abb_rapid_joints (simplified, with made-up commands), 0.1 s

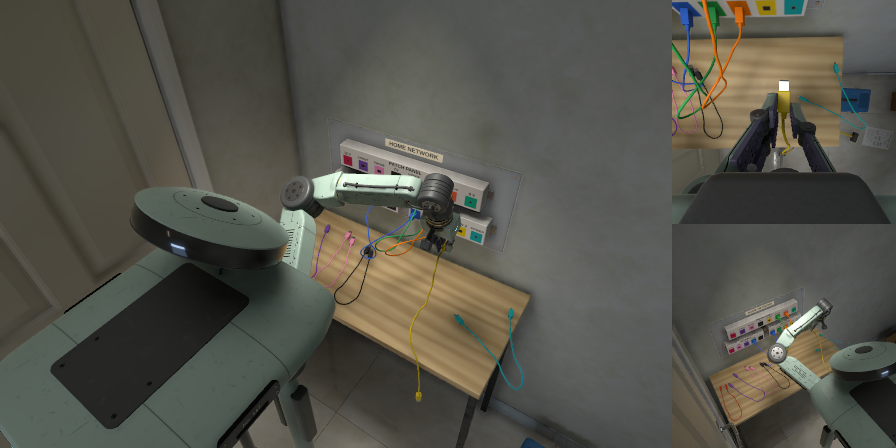R joints -34 113 65 109 -99 -100 -78, 672 -184 296, 37 -1 -93, -3 -100 0, 15. Torso joints 588. Base. Camera -167 -499 1123, 59 48 -65, 59 -81 -6
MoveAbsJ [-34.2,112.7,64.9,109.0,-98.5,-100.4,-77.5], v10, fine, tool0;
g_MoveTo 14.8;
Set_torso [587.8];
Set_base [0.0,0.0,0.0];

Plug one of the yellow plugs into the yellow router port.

MoveAbsJ [-34.5,109.4,70.9,105.8,-95.9,-98.5,-73.5], v400, fine, tool0;
g_MoveTo 0.0;
Set_base [0.1,0.0,0.0];
